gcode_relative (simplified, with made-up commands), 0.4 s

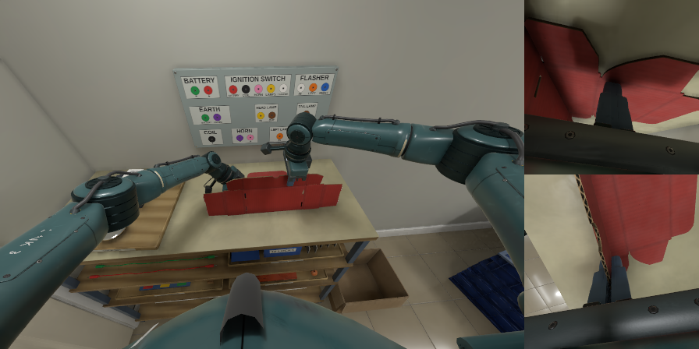R 533 -130 143, 16 1 -99, 99 2 16, 3. L 599 12 18, 2 -58 -82, 100 2 1, 0. Base. Camera 112 -6 552, 75 -6 -66, -7 -100 0

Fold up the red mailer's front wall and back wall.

T1 G91 G1 X1.7 Y-0.5 Z-1.1 A0.0 B0.0 C0.0 S0.0
T2 G91 G1 X1.2 Y7.6 Z10.0 A0.0 B0.0 C0.0 S0.2
